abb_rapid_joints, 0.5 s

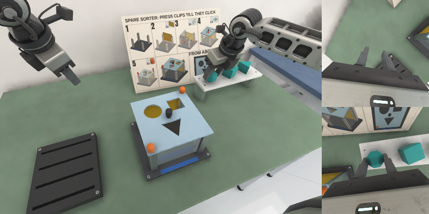R joints 72 57 -71 89 -105 77 19, 539 -326 114, 29 6 -96, 20 -98 0, 44. L joints 105 39 -100 99 -94 75 5, 521 142 206, 34 -6 -94, -79 -55 -25, 38. Torso joints 394. Base. Head -14 48. Camera 116 -19 465, 65 -16 -74, -24 -97 0
T_ROB_R: MoveAbsJ [72.1,57.5,-71.2,89.1,-105.2,77.1,18.8], vmax, fine, tool0;
T_ROB_R: g_MoveTo 43.8;
T_ROB_L: MoveAbsJ [105.1,38.6,-99.7,99.2,-93.9,75.2,4.9], vmax, fine, tool0;
T_ROB_L: g_MoveTo 37.9;
Set_torso [393.6];
Set_base [0.0,0.0,0.0];
Set_head [-14.0,47.9];

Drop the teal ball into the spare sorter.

T_ROB_R: MoveAbsJ [75.9,57.5,-69.5,89.5,-103.3,82.2,18.5], vmax, fine, tool0;
T_ROB_R: g_MoveTo 28.9;
Set_base [-0.3,0.0,0.0];
